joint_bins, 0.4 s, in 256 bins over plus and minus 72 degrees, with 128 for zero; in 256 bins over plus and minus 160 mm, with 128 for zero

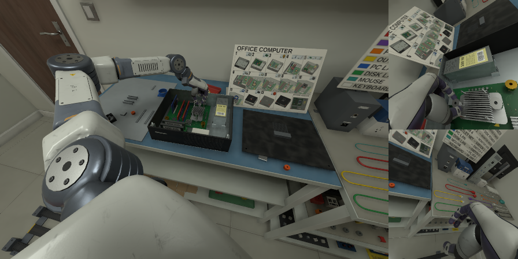R joints 120 78 -102 139 75 -79 63, 423 -268 187, 0 0 -100, 100 0 0, 37, tips 15 20 124, 24 73 125, 6 73 125, -10 40 66, -22 39 60. L joints 108 81 -117 93 108 -46 -25, 537 453 66, 0 -1 -100, -87 49 0, 6, tips 17 -32 125, 16 -60 126, 7 -45 62, -10 -43 56, -22 -42 51. Torso joints 597. Base. Head 45 48. Camera 105 56 507, 47 48 -74, 71 -70 0

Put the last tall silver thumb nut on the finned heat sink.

128 128 128 128 128 128 128 99 128 128 128 128 128 128 128 128 128 128 128 128 128 128 128 112 109 141 92 165 83 40 0 128 128 128 128 128 128 128 128 128 128 128 128 128 128 128 128 128 128 128 128 128
